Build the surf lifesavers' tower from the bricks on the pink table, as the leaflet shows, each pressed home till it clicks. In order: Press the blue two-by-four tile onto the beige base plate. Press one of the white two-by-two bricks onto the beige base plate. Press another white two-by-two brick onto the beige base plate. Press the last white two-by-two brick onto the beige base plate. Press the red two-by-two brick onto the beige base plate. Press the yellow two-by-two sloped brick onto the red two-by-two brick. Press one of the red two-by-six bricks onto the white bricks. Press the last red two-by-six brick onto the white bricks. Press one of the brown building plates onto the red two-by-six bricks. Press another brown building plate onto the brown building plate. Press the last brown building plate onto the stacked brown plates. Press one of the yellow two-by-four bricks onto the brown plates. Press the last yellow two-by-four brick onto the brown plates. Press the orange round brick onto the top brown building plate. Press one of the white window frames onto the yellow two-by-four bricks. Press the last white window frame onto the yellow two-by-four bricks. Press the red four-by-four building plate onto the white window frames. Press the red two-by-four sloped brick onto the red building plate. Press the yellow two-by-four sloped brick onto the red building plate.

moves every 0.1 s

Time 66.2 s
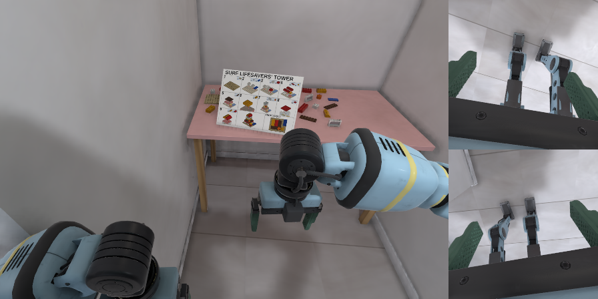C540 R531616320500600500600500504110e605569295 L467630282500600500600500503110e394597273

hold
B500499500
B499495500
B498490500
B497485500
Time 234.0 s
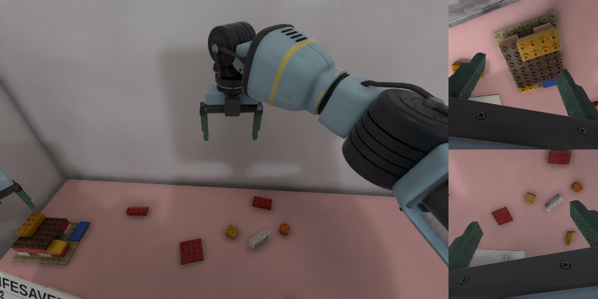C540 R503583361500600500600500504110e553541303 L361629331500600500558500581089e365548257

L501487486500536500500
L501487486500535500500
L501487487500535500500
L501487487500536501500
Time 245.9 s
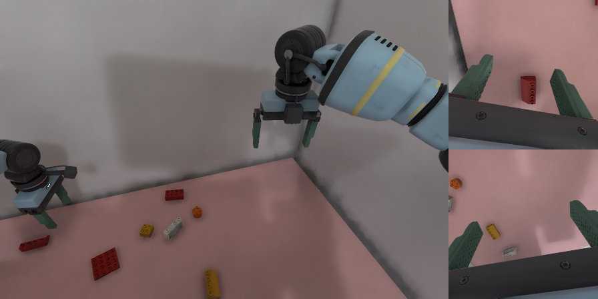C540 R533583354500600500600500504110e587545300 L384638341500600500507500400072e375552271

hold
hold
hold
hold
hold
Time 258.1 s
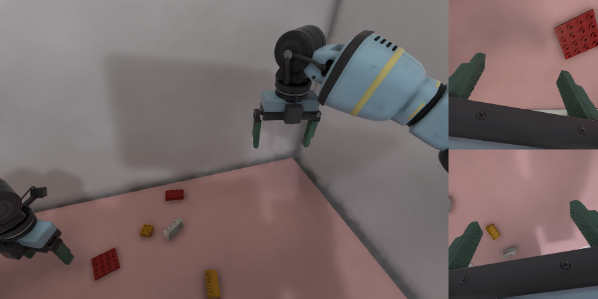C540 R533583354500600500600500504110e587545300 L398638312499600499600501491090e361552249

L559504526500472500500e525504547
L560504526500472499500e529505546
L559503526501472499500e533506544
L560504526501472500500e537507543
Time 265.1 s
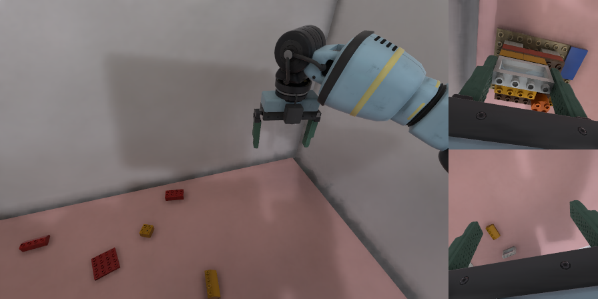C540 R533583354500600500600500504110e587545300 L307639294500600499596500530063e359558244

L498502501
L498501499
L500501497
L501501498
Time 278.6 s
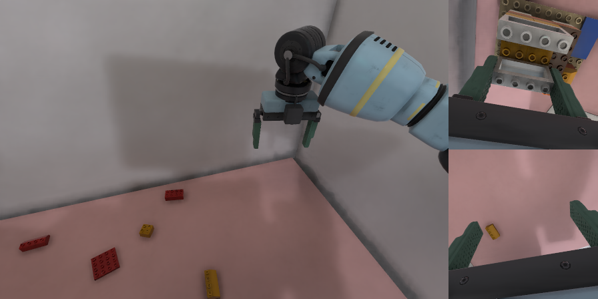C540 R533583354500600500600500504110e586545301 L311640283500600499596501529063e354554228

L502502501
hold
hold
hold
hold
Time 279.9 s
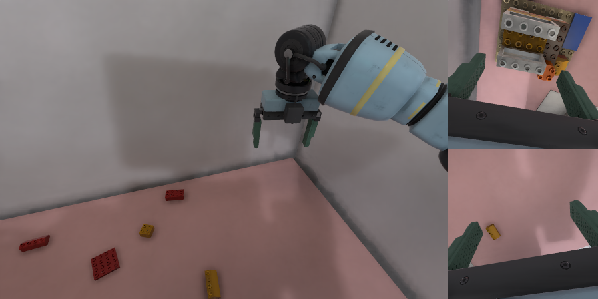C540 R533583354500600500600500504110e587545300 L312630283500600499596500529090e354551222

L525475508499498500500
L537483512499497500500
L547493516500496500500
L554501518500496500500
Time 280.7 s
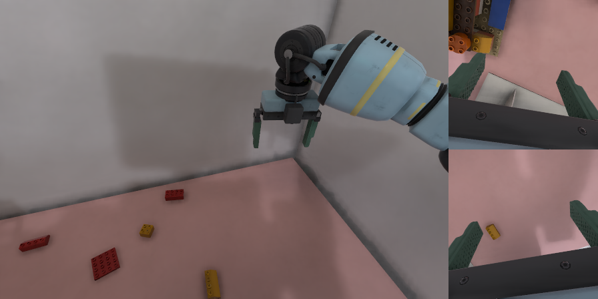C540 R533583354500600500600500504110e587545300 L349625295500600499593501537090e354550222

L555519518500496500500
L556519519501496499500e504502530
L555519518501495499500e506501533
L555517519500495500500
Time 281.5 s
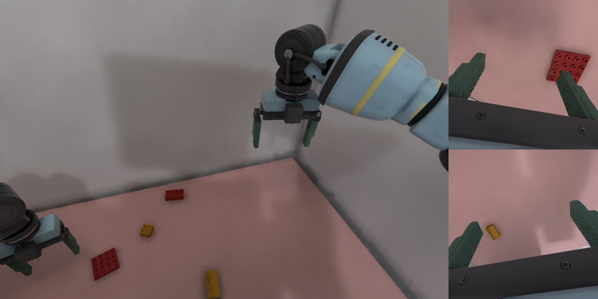C540 R533583354500600500600500504110e587545300 L399642311500600499587500550090e362555251

L548521515501496500500e522510538
L539521513500497500500
L526517509500498500500
L515514505
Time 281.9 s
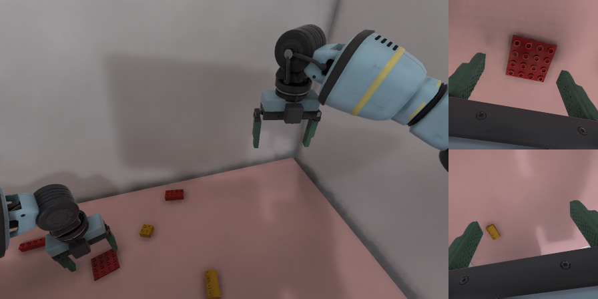C540 R533583354500600500600500504110e587545300 L416650316499600499584501554090e371560265

L506507502
hold
hold
hold
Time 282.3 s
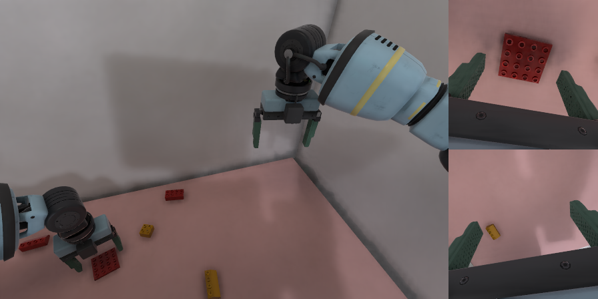C540 R533583354500600500600500504110e587545300 L418652317500600500584500554090e372561266

L500505499
L501509499500501499500
L501514499
L501516500
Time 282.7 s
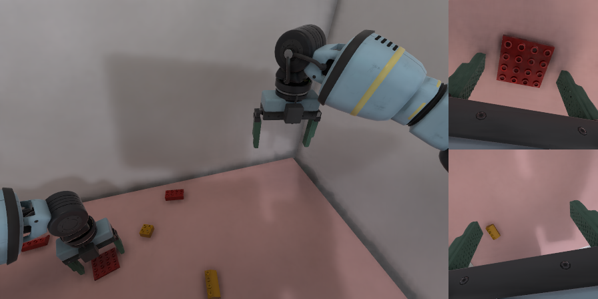C540 R533583354500600500600500504110e587545300 L418656316501600500585500553090e372563266

L501514500499500500500
L500509500
L500504500
hold
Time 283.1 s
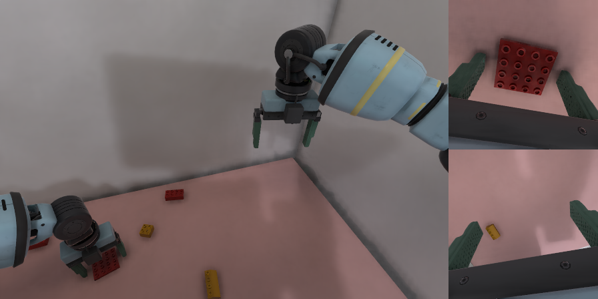C540 R533583354500600500600500504110e587545300 L418660316501600499585500553090e374565267

hold
L500500500500500500460
L500500500500500500460
L500500500500500500460
L500500500500500500460
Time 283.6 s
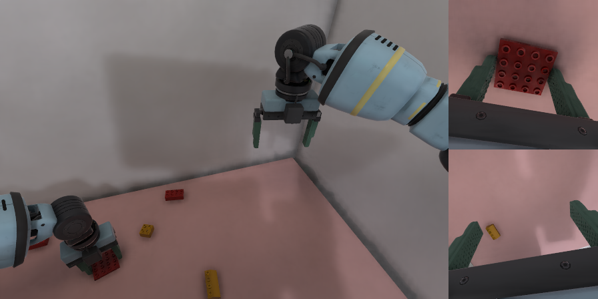C540 R533583354500600500600500504110e587545300 L418660316501600499585500553063e374565267

L500500500500500500490
L500500500500500500490
L500500500500500500490
L500497500
L499493500
L493488498
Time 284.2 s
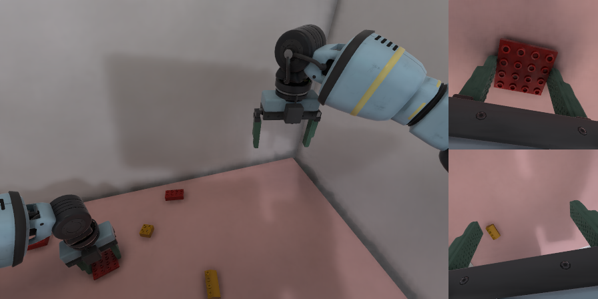C540 R533583354500600500600500504110e587545300 L418658316501600499585500553063e373565267

L484484495500501500500
L471482492500503500500
L459482489500503500500e480484473
L451483487500503500500
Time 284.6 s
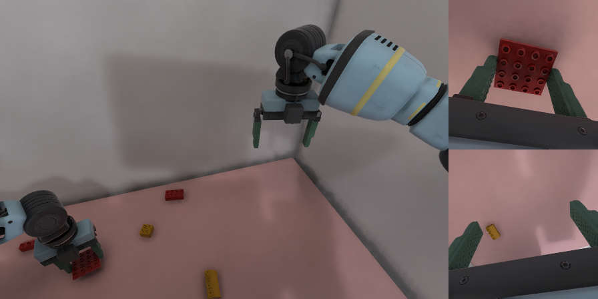C540 R533583354500600500600500504110e587545300 L407651313501600499586500550063e366560258

L446483486500504500500
L445484485500504500500
L445483485500504500500
L445484485500504501500
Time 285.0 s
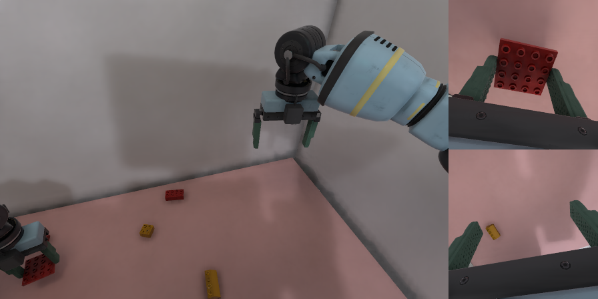C540 R533583354500600500600500504110e587545300 L383644307501600499589499545063e358555242

L445484486500504501500
L444484485500504500500
L444483485500504500500
L445484485500504500500
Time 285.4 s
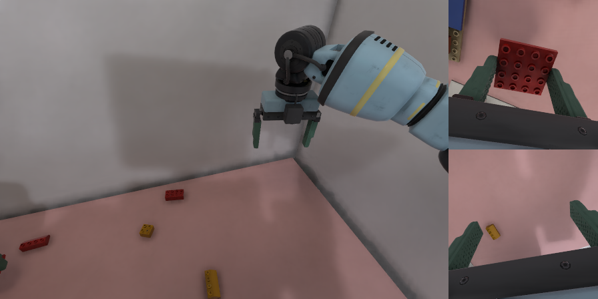C540 R533583354500600500600500504110e587545300 L359637301501600500592499540063e355553230

L445484485500504501500
L444484485500503501500
L444485485500504500500
L444489485500504500500
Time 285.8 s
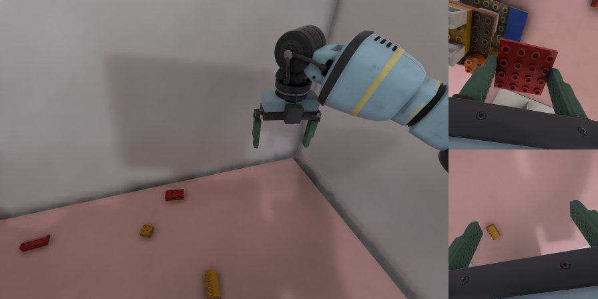C540 R533583354500600500600500504110e587545300 L335630295501600500594499535063e354551224

L445493485500504501500
L450498487500504501500
L459502489
L472504493500502501500
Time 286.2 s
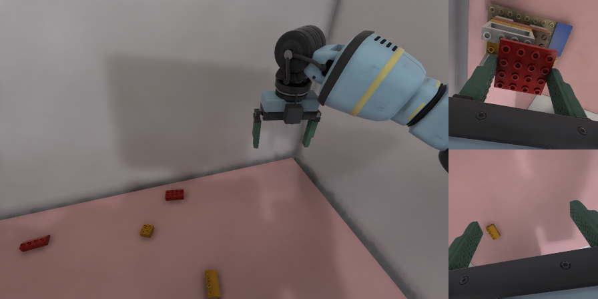C540 R533583354500600500600500504110e587545301 L316629290501600500595499530063e355552227

L484504497
L493503499
hold
hold
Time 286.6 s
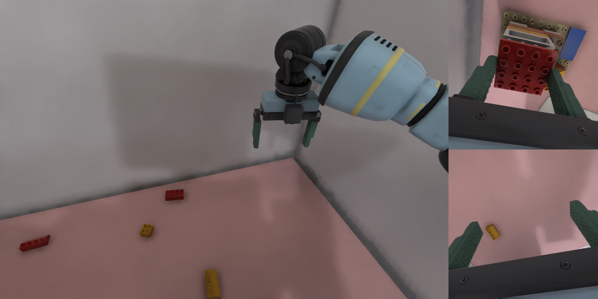C540 R533583354500600500600500504110e587545300 L310630288500600500596500529063e355553230

hold
L500505500499500500500
L501509500
L502507501499500500500
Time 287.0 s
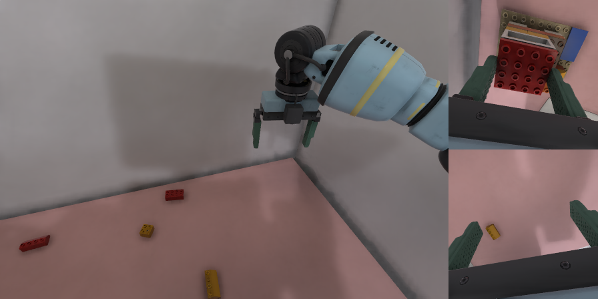C540 R533583354500600500600500504110e587545300 L310632288500600499596500529063e355554231

L502502501
L500501501
L498501501
L498501499
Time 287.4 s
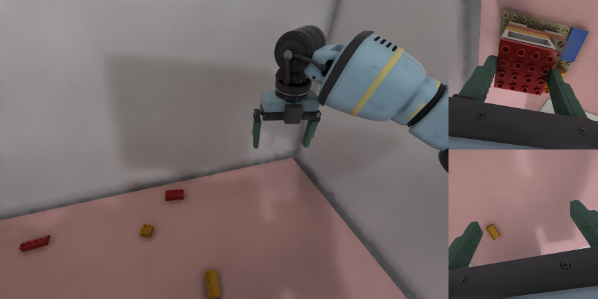C540 R533583354500600500600500504110e587545301 L310632289500600499596500529063e355554231

L499501497
L501501498
L502503500
L502510501
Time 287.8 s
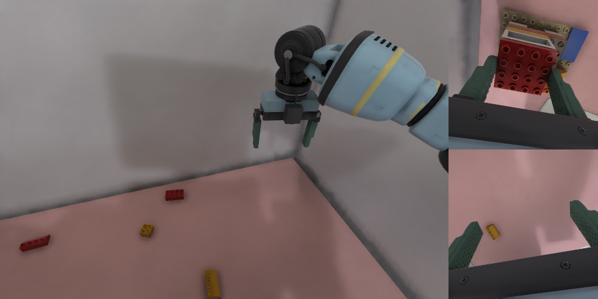C540 R533583354500600500600500504110e587545301 L310632288500600499596500529063e355554231

L502516501
L502517501
L502514501
L502509500
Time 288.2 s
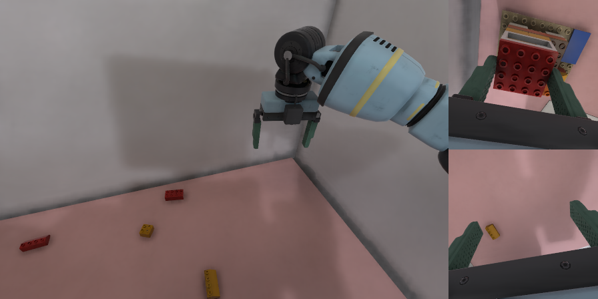C540 R533584354500600500600500504110e586545301 L310634289499600499596501529063e355555232

L502503500
L502502501
hold
hold
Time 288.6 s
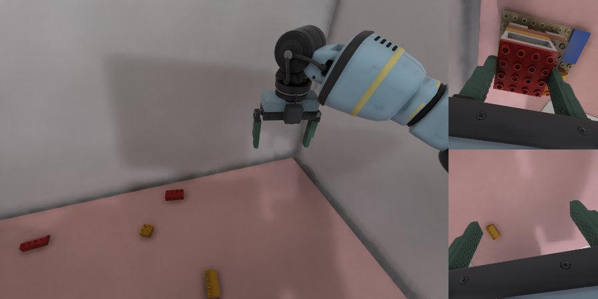C540 R533583354500600500600500504110e587545301 L310634288499600499596501529063e355554231

hold
L501501500499500498527
L501500500
L501497500500500499500
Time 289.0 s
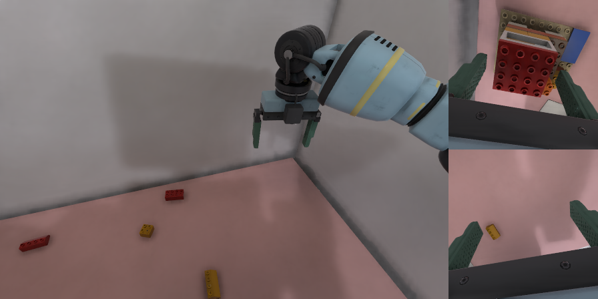C540 R533583354500600500600500504110e587545300 L311634288501600498596500529090e356554231

L501493500
L501486501
L504481504
L513479511
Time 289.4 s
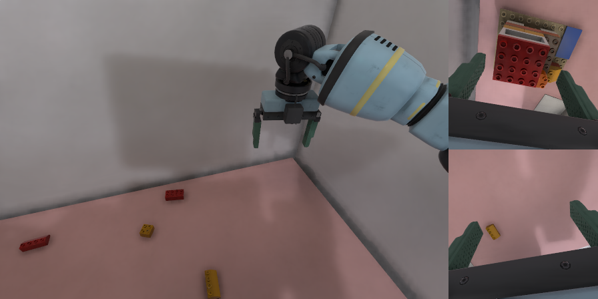C540 R533583354500600500600500504110e587545300 L312627290501600498596500529090e355553230

L522482518
L532488528
L539497534500499500500
L542507538
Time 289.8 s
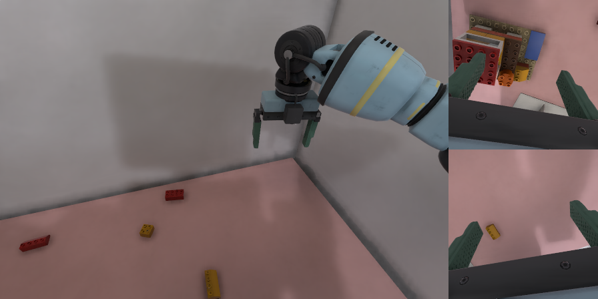C540 R533583354500600500600500504110e587545301 L324623300500600499596500530090e355552232

L541515536500499500500
L540523535501499500500e507506528
L538529534
L537532534501499500500
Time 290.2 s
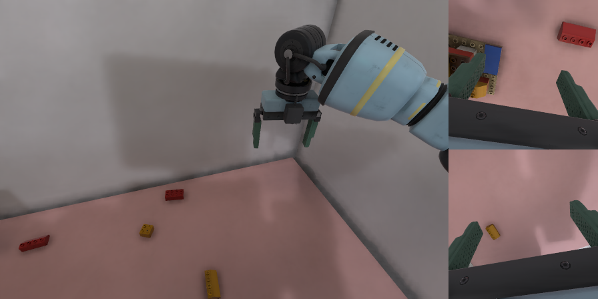C540 R533583354500600500600500504110e587545300 L343634317500600499595500531090e359555243

L537533532
L534531530
L530527526
L522520519501499500500
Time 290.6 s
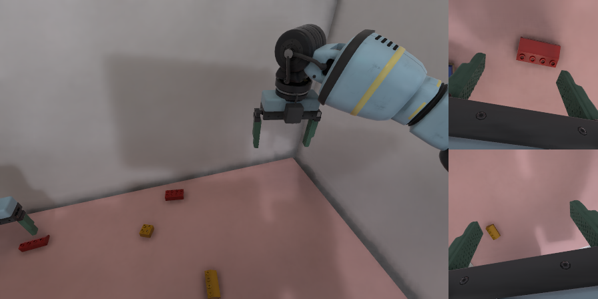C540 R533583354500600500600500504110e587545300 L358646329500600499595500532090e366561257

L514513512
L506506505
L502502502
hold
hold
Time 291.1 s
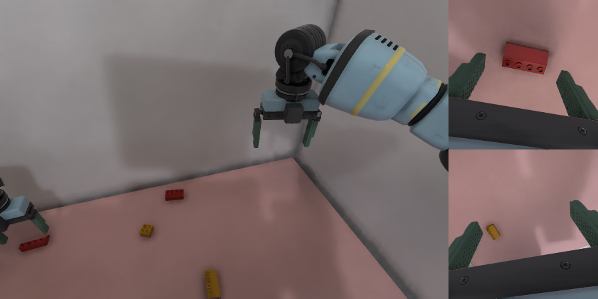C540 R533583354500600500600500504110e587545300 L360649331500600500595500532090e368564260

L501505500499500500500
L502510500
L503516501499500500500
L501519501
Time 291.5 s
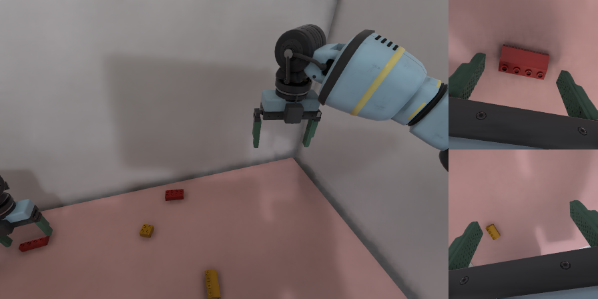C540 R533583354500600500600500504110e587545300 L361654331500600499595500532090e370566262

L501516500
L500511499
L500505500
hold
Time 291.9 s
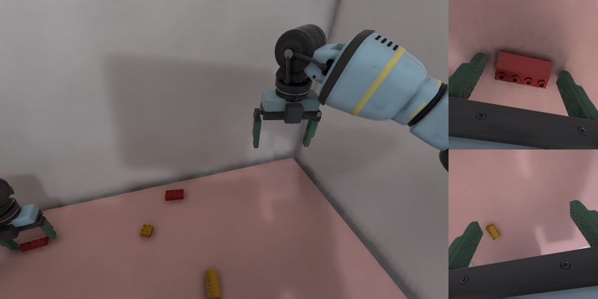C540 R533583354500600500600500504110e587545300 L361658331500600499595500532090e372569263

hold
L500500500500500500460
L500500500500500500460
L500500500500500500460
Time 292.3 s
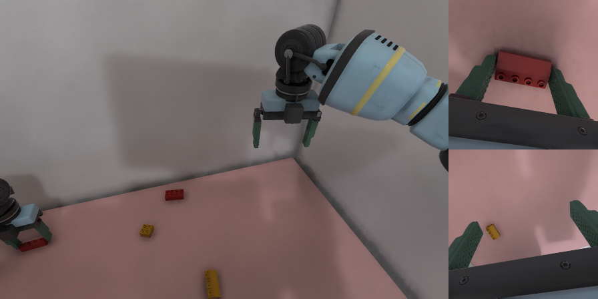C540 R533583354500600500600500504110e587545300 L361658331500600499595500532063e372569263

L500500500499500500460
L500500500499500500490
L500500500500500500490
L500499500501500500490
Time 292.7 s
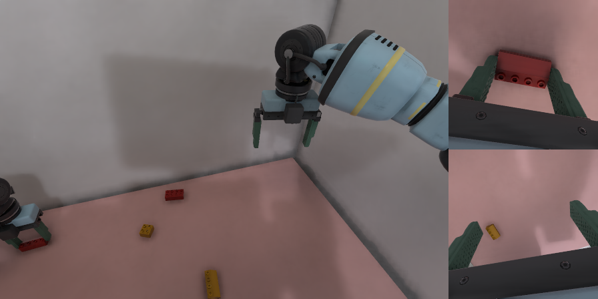C540 R533583354500600500600500504110e587545300 L361658331500600499595500532062e372569263

L499497500
L499492499500501500500e498493499
L495486495499506500500e494488495
L490480490500511500500
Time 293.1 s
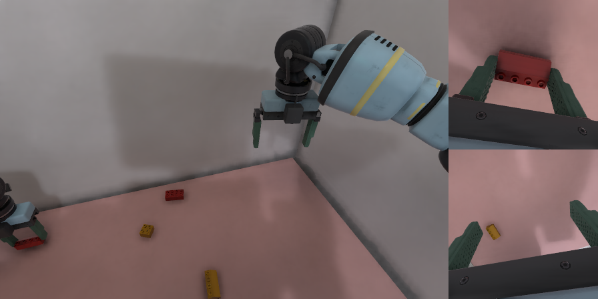C540 R533583354500600500600500504110e587545300 L359654330500600498596500527062e370566262

L481476482500519500500
L473471477500526500500
L468472472500531499500
L466473470500533499500
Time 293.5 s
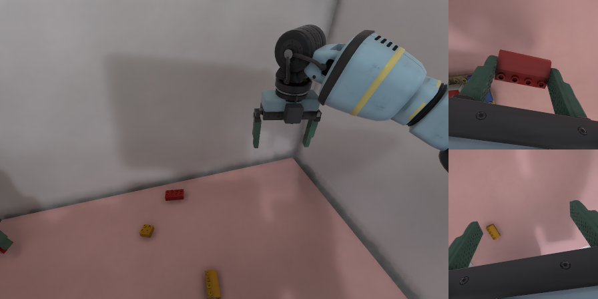C540 R533583354500600500600500504110e587545300 L348642320500600499599500488062e362560251

L466473469500534500500
L466473468500535500500
L466473469500535500500
L465474469500535500500
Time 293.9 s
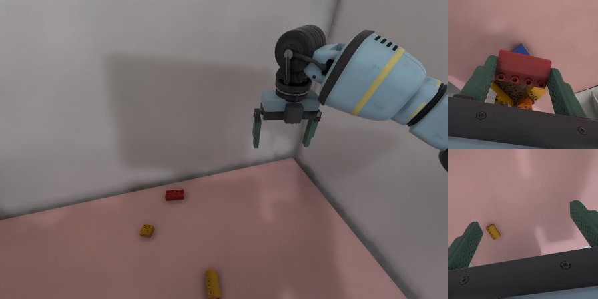C540 R533583354500600500600500504110e587545300 L333630306500600499580499440062e357555238

L464479468500536500500
L464485467499536500500
L468493471500532500500
L472499475500527500500
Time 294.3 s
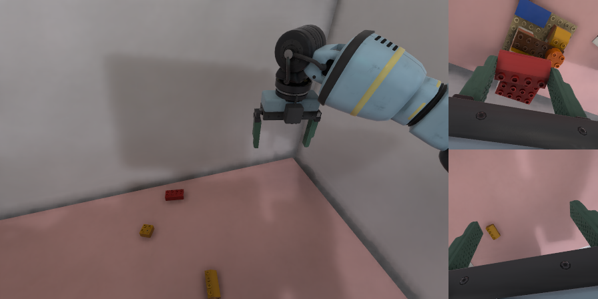C540 R533583354500600500600500504110e587545300 L318625293501600499542499409062e355552229

L481503483500519501500
L489503491500512501500
L496502496
L499501499
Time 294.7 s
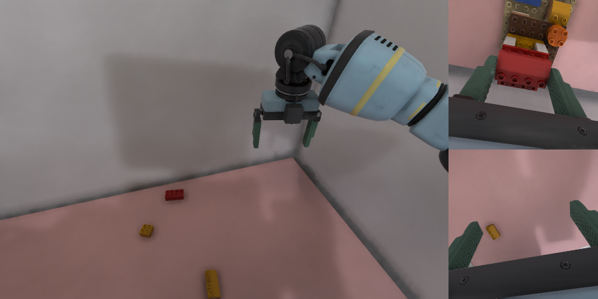C540 R533583354500600500600500504110e587545300 L314626290500600499528499404062e355552227

hold
hold
L500505500
L500510500
hold
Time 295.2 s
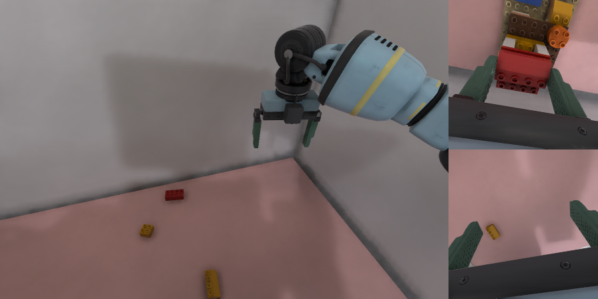C540 R533583354500600500600500504110e587545300 L314628290500600499528499404062e355553227

L500502502
L502501501
L503501499
L500501498
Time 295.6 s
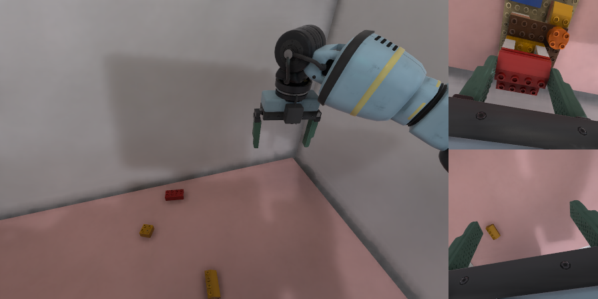C540 R533583354500600500600500504110e587545300 L315628289500600499528499404062e355553227

L497501498
L498501500
L500502503
L500509504
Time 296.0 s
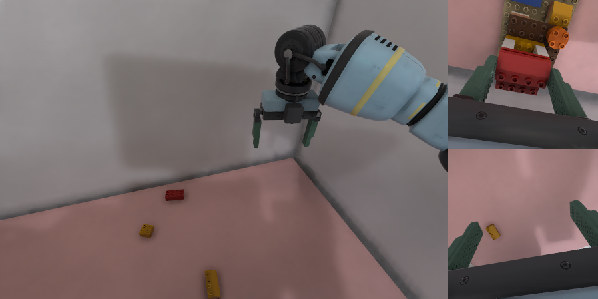C540 R533583354500600500600500504110e587545301 L314628290500600498529499404062e355553228

L500516503
L500517502
L500513502499500500500
L500508502
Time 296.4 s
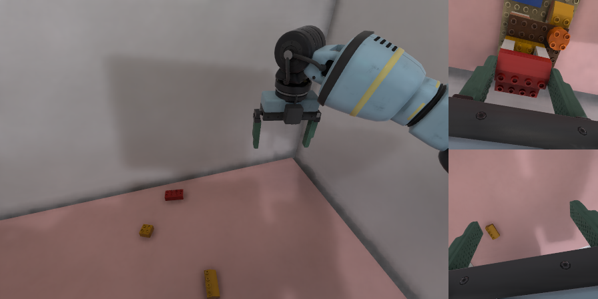C540 R533583354500600500600500504110e586545301 L313630290499600498529498404063e354554230

L500503502
hold
L500502501
hold
hold
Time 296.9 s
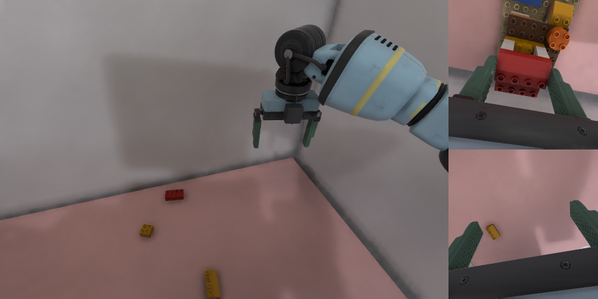C540 R533583354500600500600500504110e587545300 L314630290499600498529498404062e355553229

L501501501500500500527
L501500501
L500497501
L500492500
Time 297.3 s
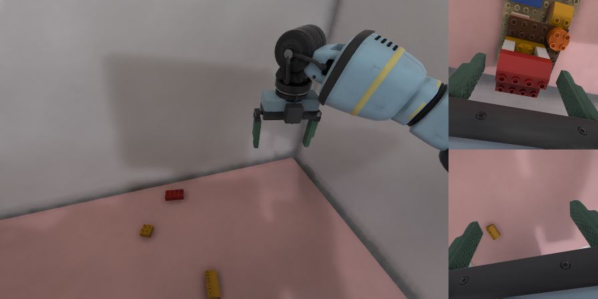C540 R533583354500600500600500504110e587545300 L314629290499600498529498404089e355553229

L502485500
L506479500
L516479501
L528482502
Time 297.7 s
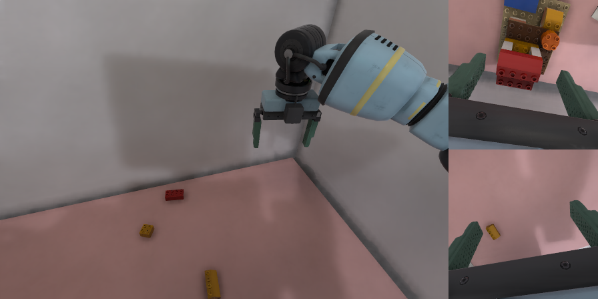C540 R533583354500600500600500504110e587545300 L319621290499600498529498404089e354551225

L543491503500501499500
L554499504
L559506505
L561510505500501500500
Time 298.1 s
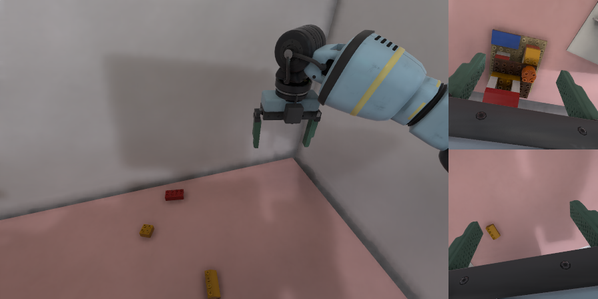C540 R533583354500600500600500504110e587545300 L342620292499600498528499404089e354549219

L561512505
L562512504500501499500
L562511505
L562511505500501499500
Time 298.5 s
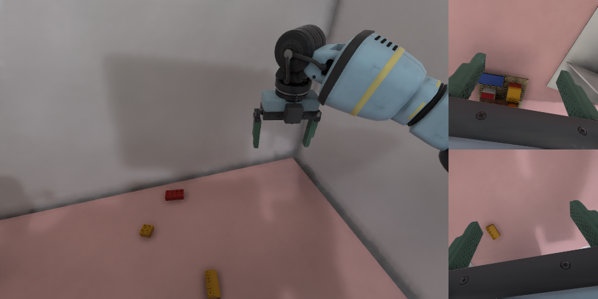C540 R533583354500600500600500504110e587545300 L368625294499600499527499404089e354550220

L561511505500502499500e501505522
L561511505e503504527
L561510506
L562512504500501500500
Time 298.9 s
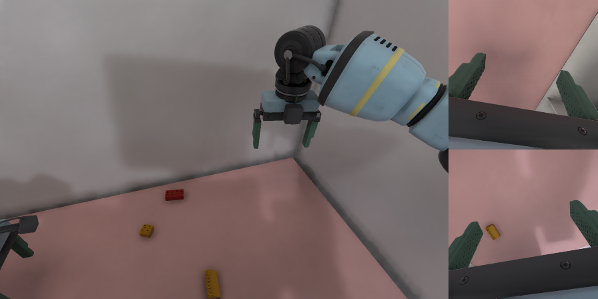C540 R533583354500600500600500504110e587545300 L394630296500600499525499403089e355553231

L561511504
L561511504500501499500
L561511505
L561511505500501500500
